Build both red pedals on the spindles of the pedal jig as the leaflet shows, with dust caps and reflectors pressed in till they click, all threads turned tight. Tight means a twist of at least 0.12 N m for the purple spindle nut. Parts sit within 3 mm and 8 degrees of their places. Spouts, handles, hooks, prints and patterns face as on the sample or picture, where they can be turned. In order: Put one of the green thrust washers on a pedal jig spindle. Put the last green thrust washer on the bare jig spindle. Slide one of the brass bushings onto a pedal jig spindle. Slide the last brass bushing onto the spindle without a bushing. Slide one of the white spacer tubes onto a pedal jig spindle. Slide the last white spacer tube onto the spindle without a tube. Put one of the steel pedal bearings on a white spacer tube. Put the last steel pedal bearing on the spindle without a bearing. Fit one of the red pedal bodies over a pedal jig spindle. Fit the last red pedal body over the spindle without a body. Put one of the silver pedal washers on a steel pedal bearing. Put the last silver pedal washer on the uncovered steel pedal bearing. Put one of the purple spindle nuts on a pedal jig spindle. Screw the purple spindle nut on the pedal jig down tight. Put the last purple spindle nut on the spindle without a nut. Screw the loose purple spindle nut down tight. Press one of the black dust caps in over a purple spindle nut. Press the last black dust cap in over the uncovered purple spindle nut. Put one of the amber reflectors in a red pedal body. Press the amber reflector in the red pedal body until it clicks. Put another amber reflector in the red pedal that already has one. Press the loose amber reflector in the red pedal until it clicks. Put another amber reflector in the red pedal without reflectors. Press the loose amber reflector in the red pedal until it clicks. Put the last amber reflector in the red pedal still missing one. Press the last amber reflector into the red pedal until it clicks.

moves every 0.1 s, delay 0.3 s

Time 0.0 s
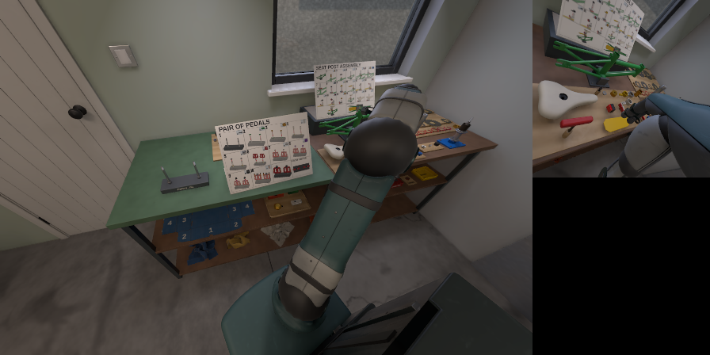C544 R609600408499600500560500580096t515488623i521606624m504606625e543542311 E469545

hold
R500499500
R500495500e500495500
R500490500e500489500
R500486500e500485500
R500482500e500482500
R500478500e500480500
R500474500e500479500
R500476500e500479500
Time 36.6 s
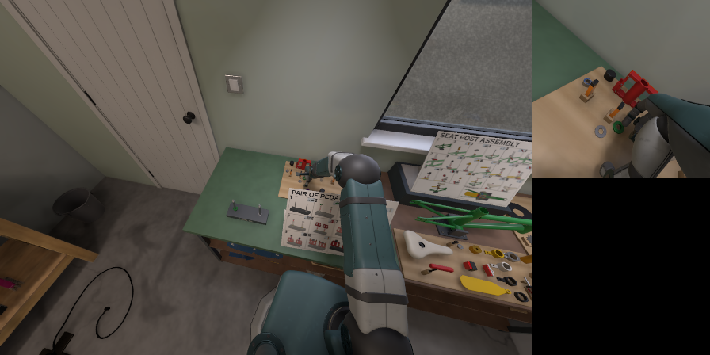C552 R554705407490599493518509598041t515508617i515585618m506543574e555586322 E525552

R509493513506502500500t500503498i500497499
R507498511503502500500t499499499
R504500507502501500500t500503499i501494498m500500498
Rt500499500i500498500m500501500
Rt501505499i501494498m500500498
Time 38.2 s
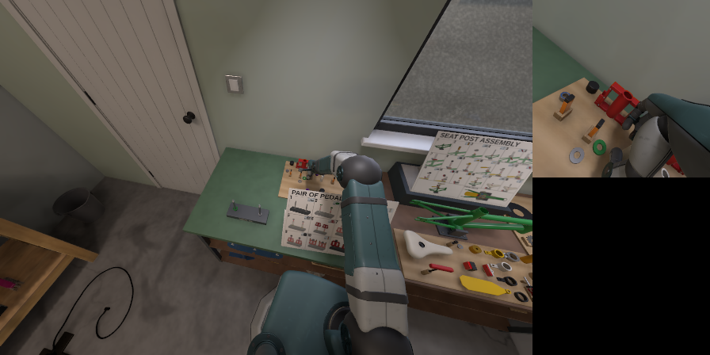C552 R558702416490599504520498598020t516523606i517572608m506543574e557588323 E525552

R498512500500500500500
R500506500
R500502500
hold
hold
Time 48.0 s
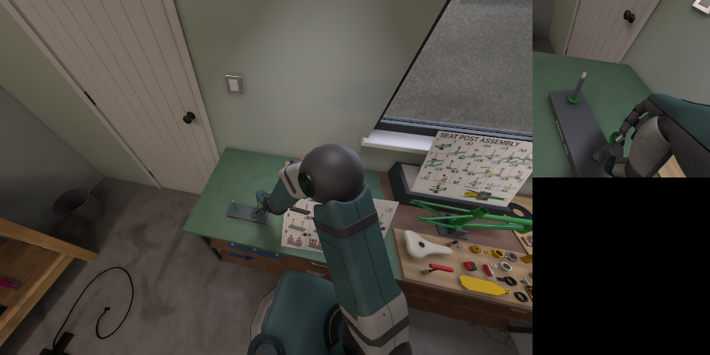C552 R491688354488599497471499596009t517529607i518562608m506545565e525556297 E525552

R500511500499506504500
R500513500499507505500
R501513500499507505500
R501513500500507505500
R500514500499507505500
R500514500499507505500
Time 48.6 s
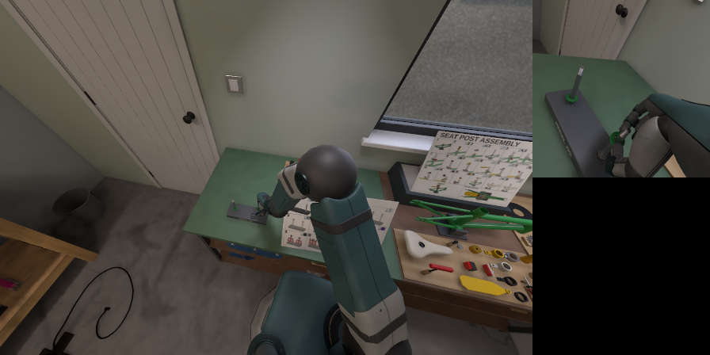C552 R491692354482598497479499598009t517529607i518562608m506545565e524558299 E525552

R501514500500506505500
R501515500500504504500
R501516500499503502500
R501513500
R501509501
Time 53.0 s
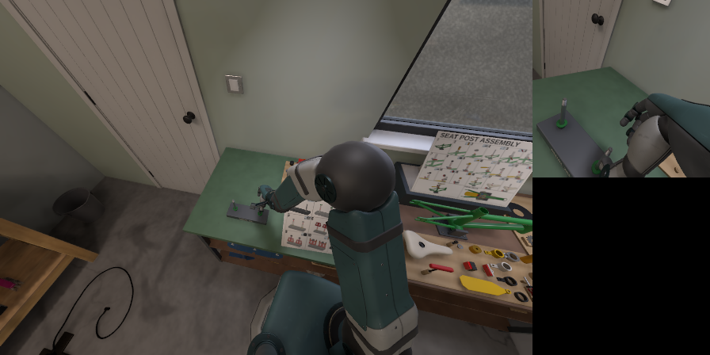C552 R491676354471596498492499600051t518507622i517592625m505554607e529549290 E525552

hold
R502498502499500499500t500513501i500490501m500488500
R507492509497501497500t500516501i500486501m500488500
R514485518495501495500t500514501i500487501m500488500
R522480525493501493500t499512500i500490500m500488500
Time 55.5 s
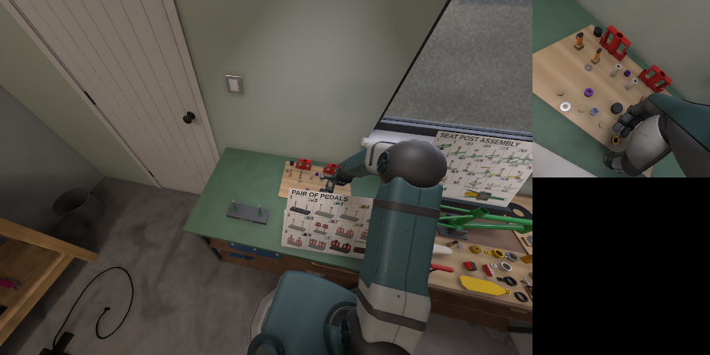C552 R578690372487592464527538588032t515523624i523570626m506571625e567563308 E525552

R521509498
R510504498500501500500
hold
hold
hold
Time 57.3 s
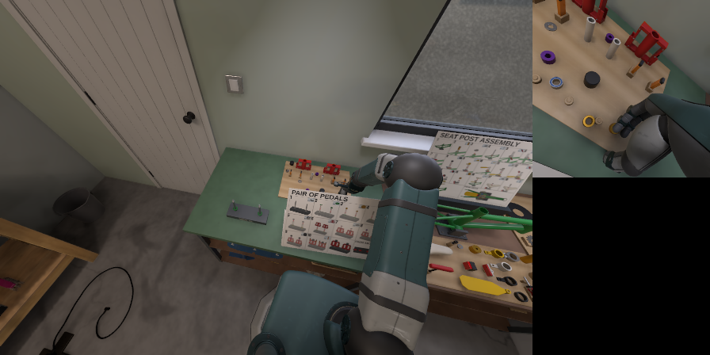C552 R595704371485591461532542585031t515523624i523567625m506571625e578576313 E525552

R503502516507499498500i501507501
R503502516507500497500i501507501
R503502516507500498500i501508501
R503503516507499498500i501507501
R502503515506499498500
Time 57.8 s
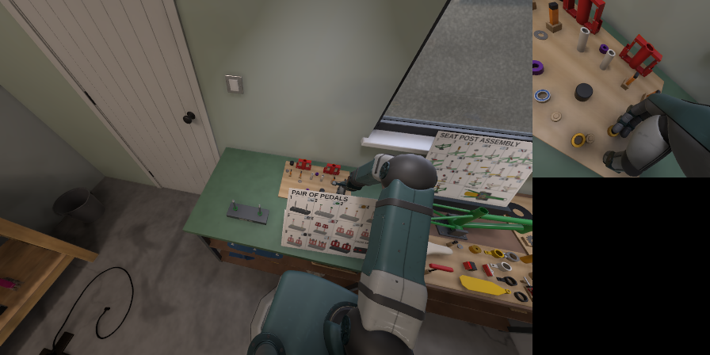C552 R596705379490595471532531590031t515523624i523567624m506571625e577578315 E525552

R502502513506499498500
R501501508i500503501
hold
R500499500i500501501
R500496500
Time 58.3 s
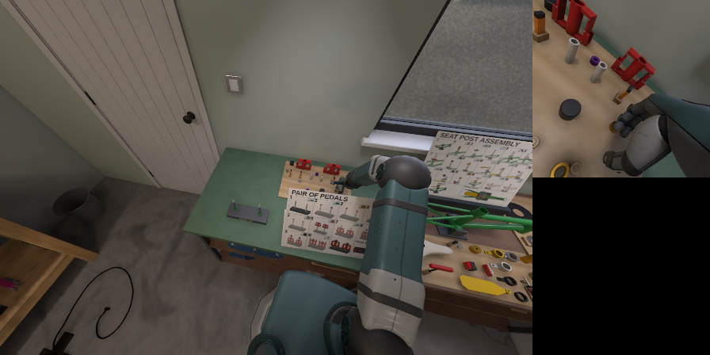C552 R597706387494598483532518593033t515523624i524573625m506571625e577581316 E525552

R501492500i500499500
R501489500i500497499
R500492499i500497499
hold
R500500500i500499500
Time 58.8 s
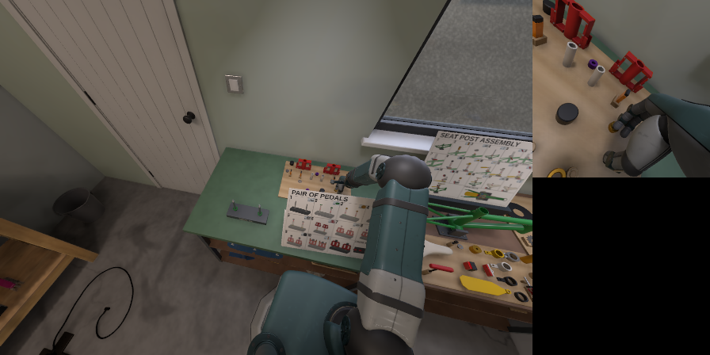C552 R597704388494598483532518593034t515523624i524574626m506571625e576579315 E525552

hold
R501500501501500500500
R503498505505500498500
R505496508508500497500
R505496509509501497500
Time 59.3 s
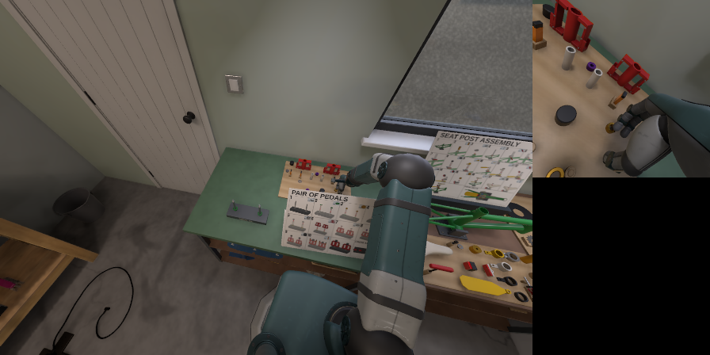C552 R598702388494598484532517593033t515523624i524571625m506571625e576578315 E525552

R504497509509501497500
R503499505
R501500502502500499500
hold
hold
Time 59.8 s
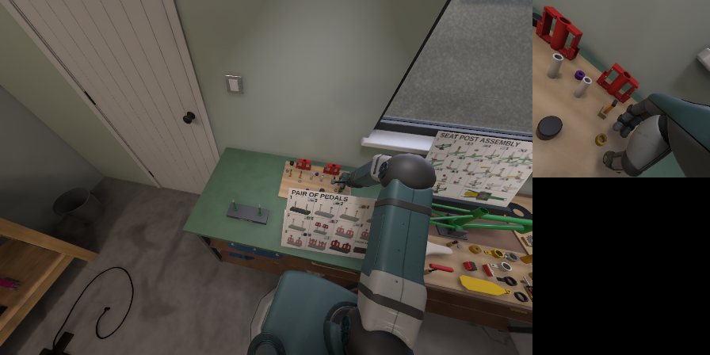C552 R600701393499600498533503594033t515523624i524571625m506571625e577578315 E525552

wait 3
R497506502500499500500t500501500i500498500
R494511505t501509499i499494499m500496499
R494513505500499500500t500502500i499498500m500499500
R495512503500499500500t501511498i499494499m500494499
R498510502t499501500i500499500m500499500
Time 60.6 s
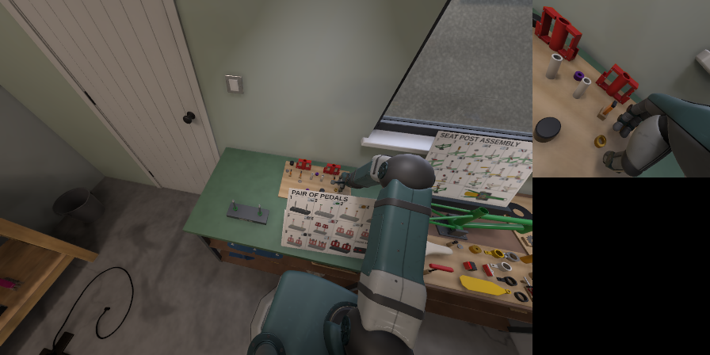C552 R599702393499600498533502595033t515523624i524571625m506571625e576579315 E525552

R499509500t500509498i500494499m500495499
R500505500t499494502i501503501m500502501
hold
hold
Rt500504500i500495500m500496500
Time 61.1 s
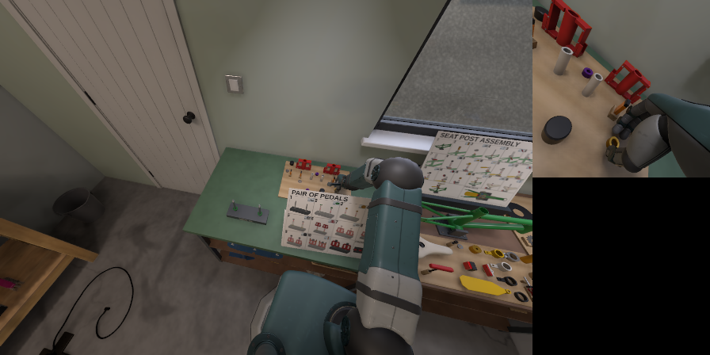C552 R597708395499600498531502595019t516532623i523565625m506566624e576584318 E525552

Rt500506500
Rt500506500i500494500m500495500
Rt500505500i500494500m500496500
Rt500505500i500494500m500496500
Rt500500499i500493500m500495500
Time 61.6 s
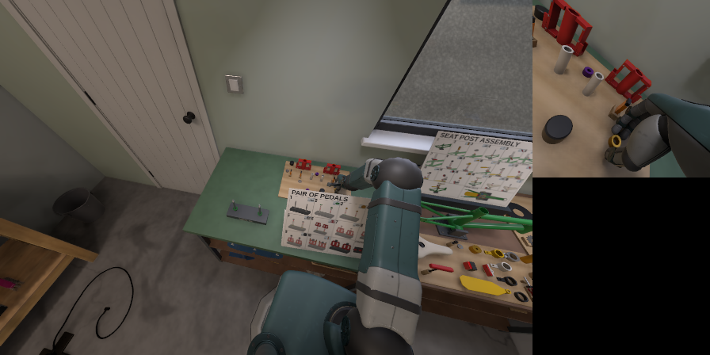C552 R597708395499600498531502595019t515530624i524564626m506565625e576584318 E525552

Rt500503499i499497499m500499500
Rt501509497i499496498m500498499
Rt502515496i498496498m500497498
Rt502515495i499495497m500495497
Rt502514496i499493498
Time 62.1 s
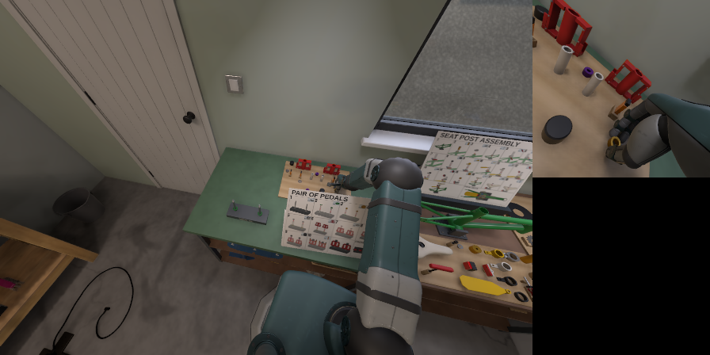C552 R597708395499600499531502595012t515532625i524557626m507560626e576584318 E525552

Rm499494497
R500500500
Rt502512496
hold
R500499500
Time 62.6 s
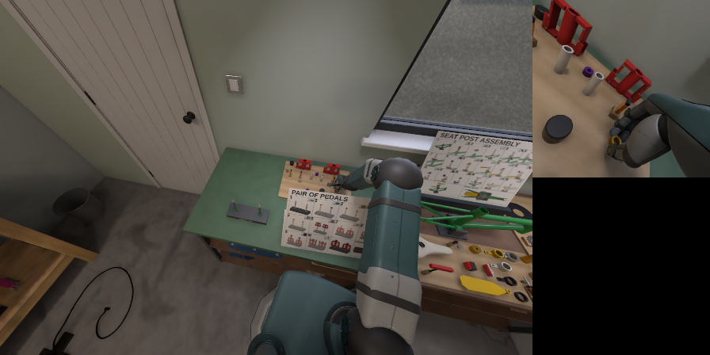C552 R597708395499600498531502595010t515535624i525558626m507561625e576584318 E525552

R500492500
R498483500i497492497
R491479499499499500500
R483480498499497501500
R469482498498496501500
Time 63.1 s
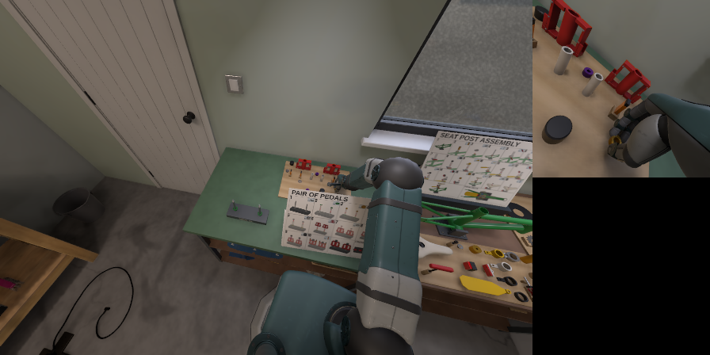C552 R597707395499600498531502595009t515536624i525559626m506561624e576583317 E525552

R458483497498494502500
R452484496497494502500
R450485496497493502500
R449485497497493502500
R449485498497493502500
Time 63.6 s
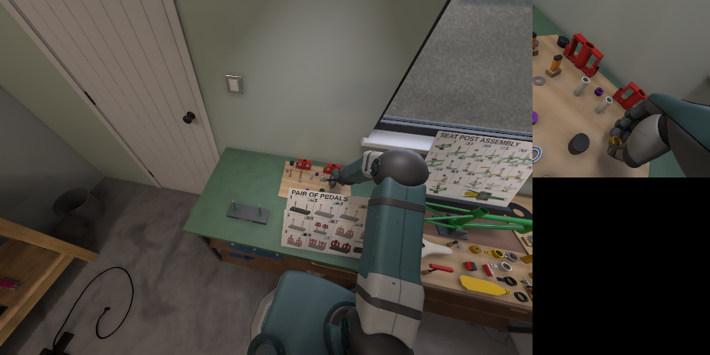C552 R585697394498600496525504597009t514535624i524559626m506561624e569573314 E525552

R449486498497492501500
R448487498498492501500
R448488498498492501500
R448489499498492501500
R447489497499491501500
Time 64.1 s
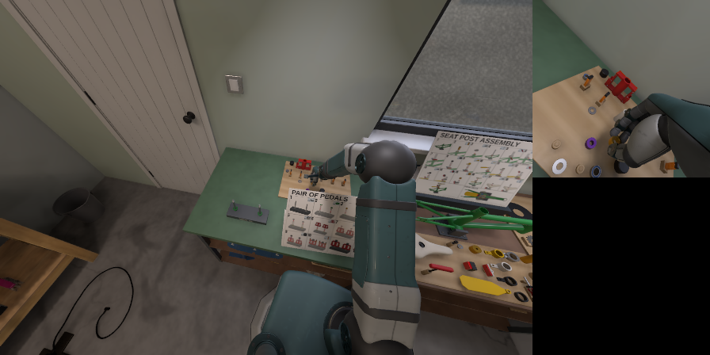C552 R558688391496599490511510599009t514535624i524559626m506561624e556565311 E525552

R447490494499491500500
R448491491500490500500
R448492488501490500500
R449493484502490500500
R450493482502489500500
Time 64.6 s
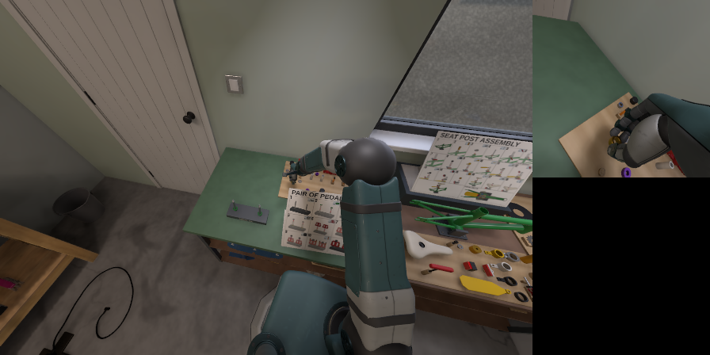C552 R530682389497599487495513599009t514535624i524559626m506561624e544562308 E525552

R451493480503488500500
R451494478503488500500
R450494478503489501500
R450494477503489501500t503512497i498491497m500495499
R451494477503488501500
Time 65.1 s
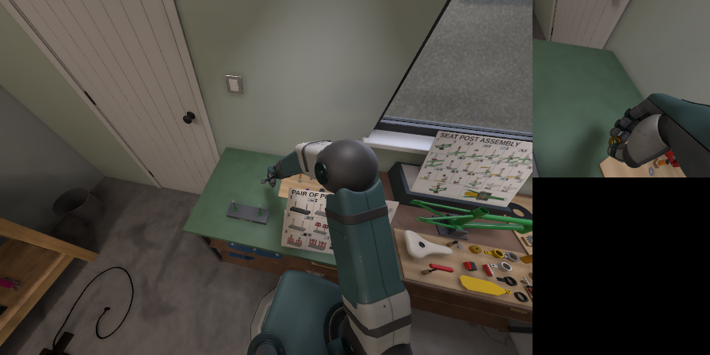C552 R503678380500600490474509596009t514535624i524559626m506561624e532558302 E525552

R452494477503488501500
R453494478503489501500
R456495480503490501500
R465496484502492501500
R475497488502494501500
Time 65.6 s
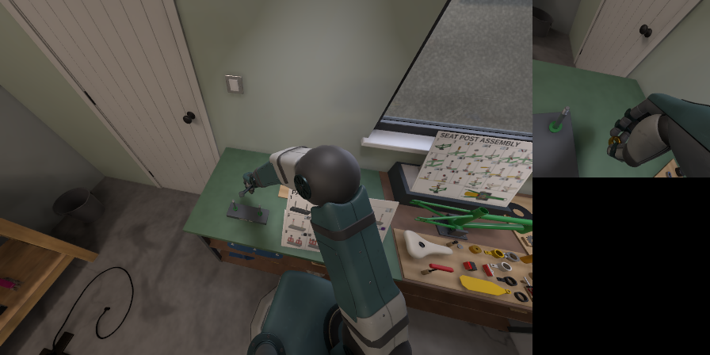C552 R477675368500600497453503588010t515535624i524559626m506560625e522556295 E525552

R487498493
hold
hold
hold
hold
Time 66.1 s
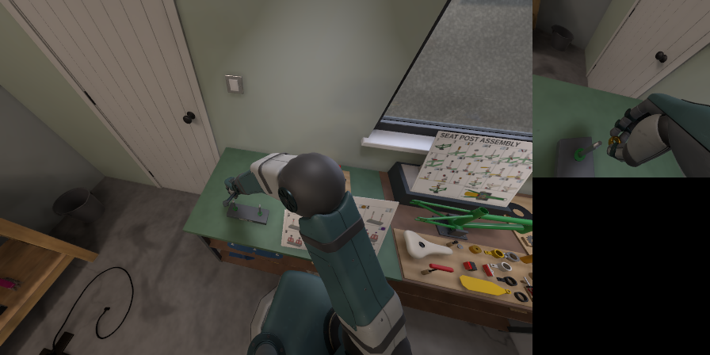C552 R461673361499600501442499581010t515535624i524559626m506560625e516555291 E525552

hold
R500500500
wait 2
R498505498500499500500
R495510496500498500500
R495511496
R497510497500499500500
R498510498
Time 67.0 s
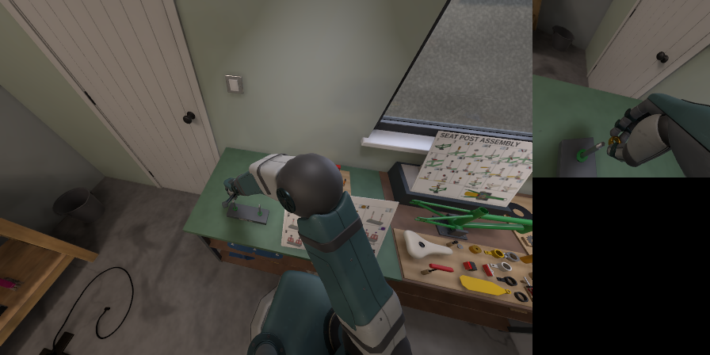C552 R460675360499600501441499581010t515535624i524559626m506560625e515556292 E525552

R499509500
R500508500
R501508500
R500506499
R500503499
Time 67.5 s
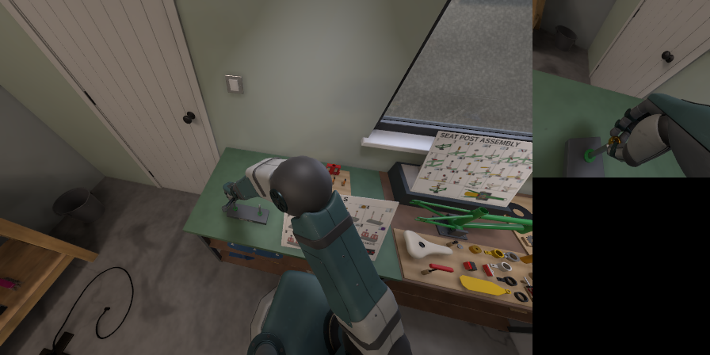C552 R459680359499600501440499580010t515535624i524559626m506560625e513559294 E525552

R500502500
hold
R500501501
R500501501t501512496
R500501500
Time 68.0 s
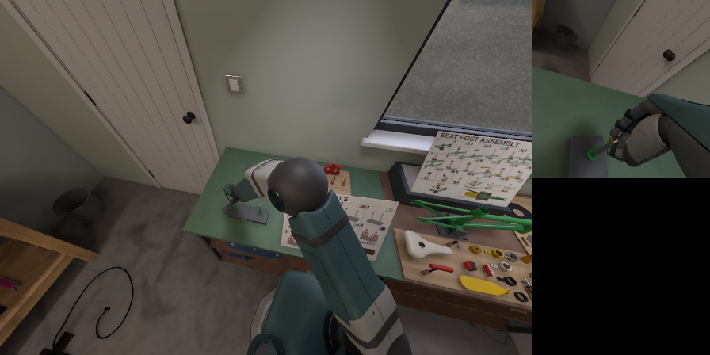C552 R459683359499600501440499580009t515535624i524559626m506560625e512561295 E525552

hold
hold
hold
hold
R500510500
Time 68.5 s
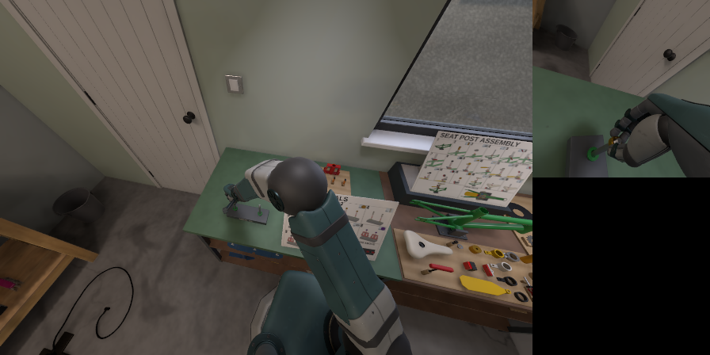C552 R459683359499600501440499580009t514535624i523558626m506560625e512561295 E525552

R500519500
R500523500
R501523500
R500522500
R500520500
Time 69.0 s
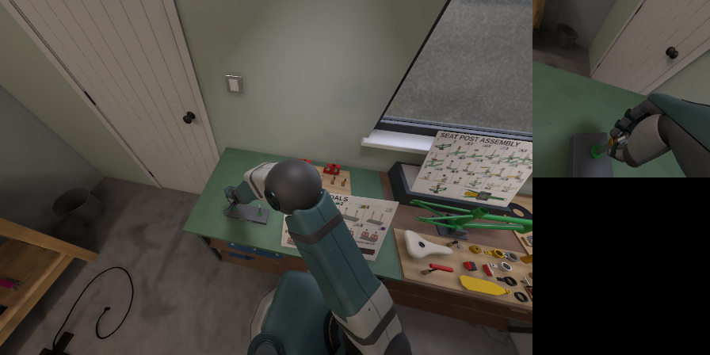C552 R459689359500600501440499580009t514535624i523558626m506560625e511564297 E525552

R500514500t504512496
R501509500
hold
R500502500
hold
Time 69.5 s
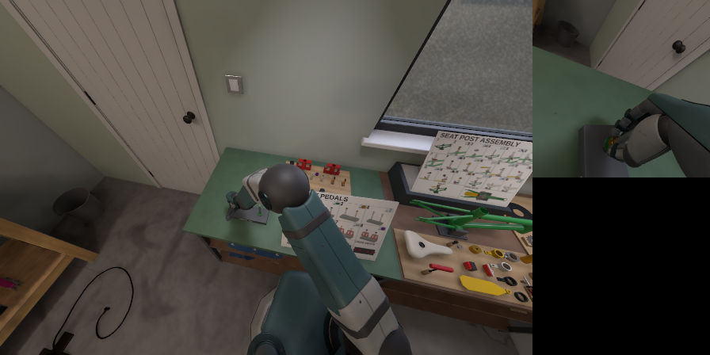C552 R459699359499600501440499580009t514535624i523558626m506560625e508571301 E525552

R500500499
Rt502509497i499493497m500497498
Rt501503499i500498499m500499499
Rt500499500i500501500m500501500
Rt500497500i499503500m500503500
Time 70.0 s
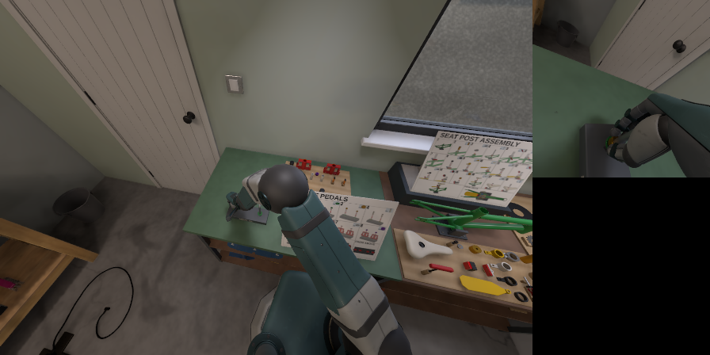C552 R459700359499600501440499580009t515535624i523558626m506560625e507572301 E525552

Rt500495500i499505500m500505500
Rt501491500i500511500m500510501
Rt501494500i500509500m501507501
Ri501505500m501503500
Ri501500500
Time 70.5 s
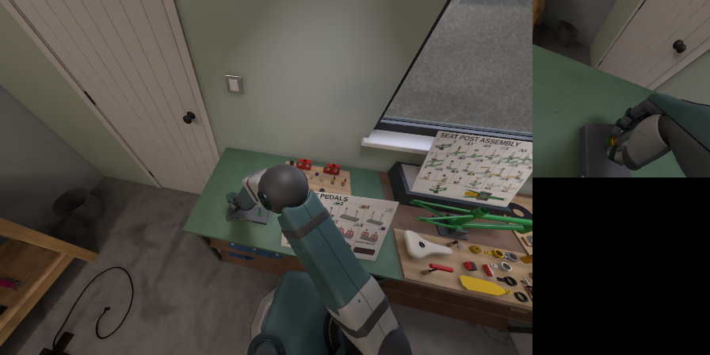C552 R459700359499600501440499580018t514530624i523562626m506564625e507572301 E525552

Ri500499500m500499500
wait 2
R500490500t500498500i500502500m500502500
R500481500
R501476500t500498500
R501475500
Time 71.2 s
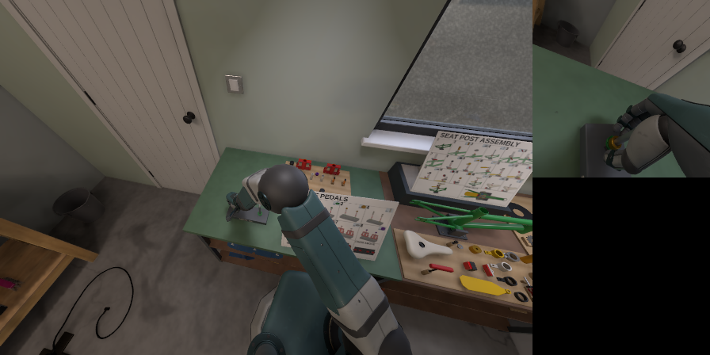C552 R459699359499600501440499580028t515525624i523569626m506569625e507572301 E525552

R500474500
R500474500
R500474500
R502475501
R512480503499502499500
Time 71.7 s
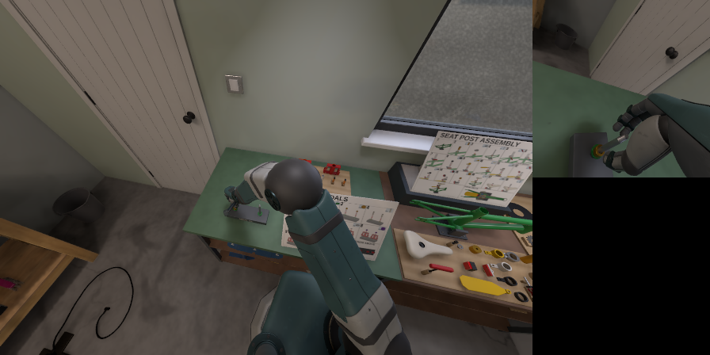C552 R459686359499600501440499580032t515523624i524570626m506571625e511564296 E525552

R523485506497505498500
R535491509495508498500
R545495512494510497500
R551497513493511497500
R552497514493512497500
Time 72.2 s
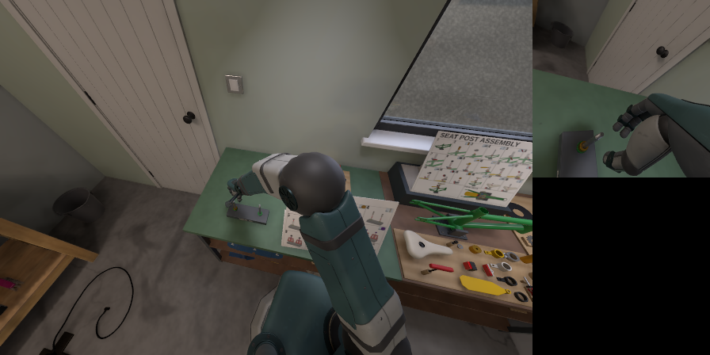C552 R466675361501600498444502583032t515523624i524571626m506571625e516556292 E525552

R552498513493512498500
R553499513493512498500
R553499513493512498500
R553499513493512498500
R554501512493512498500
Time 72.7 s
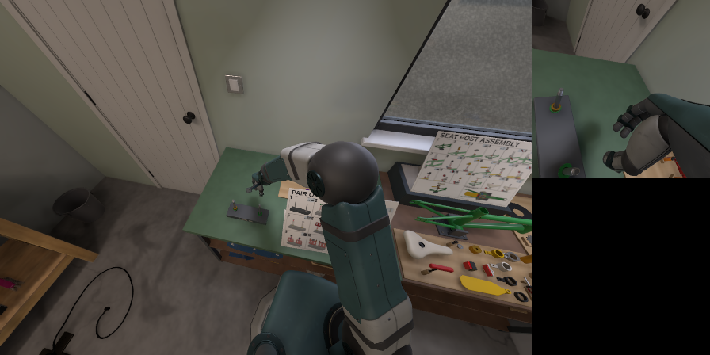C552 R493673368504599485464516592032t515523624i524571626m506571625e527553295 E525552

R554503511493512498500
R554505509494511499500
R553507507494511499500
R553510504495511499500
R553512503496511499500
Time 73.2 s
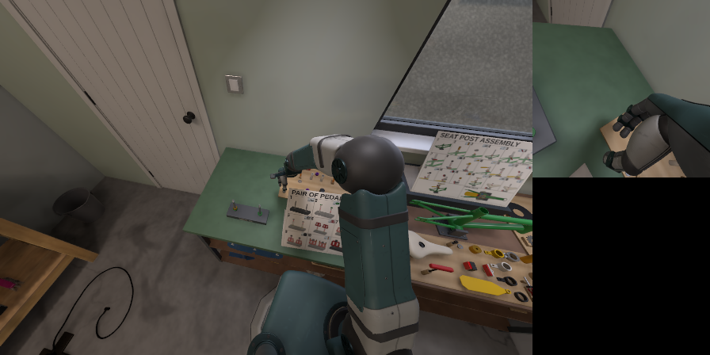C552 R521674374502596471487529595032t515523624i524571626m506571625e539553299 E525552

R552515500496510500500
R551518497496509500500
R550520496497508500500
R549521495498508500500
R548523493499508500500
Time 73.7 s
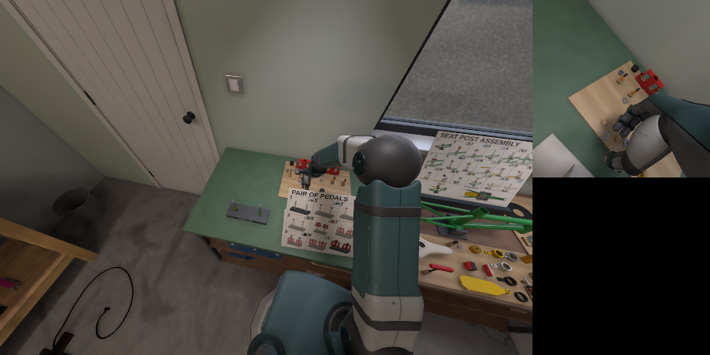C552 R549681375495592462507538592032t515523624i524571626m506571625e551558305 E525552

R547524491499507500500
R545524491499507500500
R542523491499507500500
R533519493499505500500
R523513495500503500500
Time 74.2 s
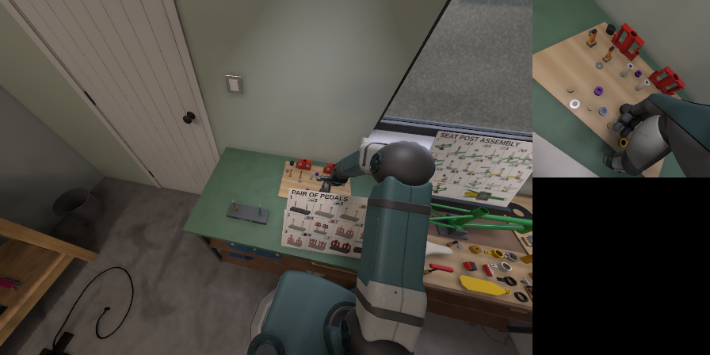C552 R574693372490591460521541589032t515523624i524571626m506571625e564565310 E525552

R512506497
hold
R501500499500500500500
R500500500
hold
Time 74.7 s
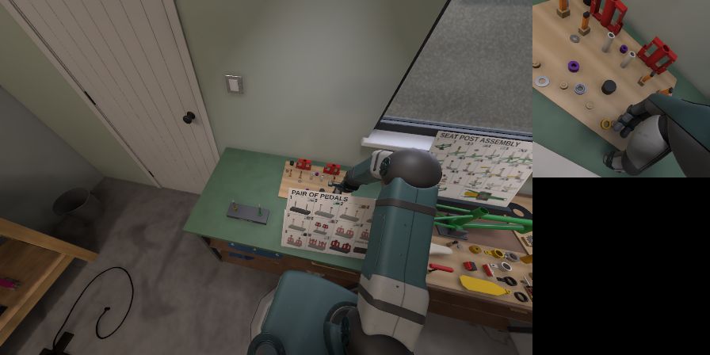C552 R587701369487591460527542586032t515523624i524571626m506571625e573571312 E525552

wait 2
R492502502500498500500
R484504503500496500500
R482505504500496500500
R485506503500497500500
R491507502500498500500
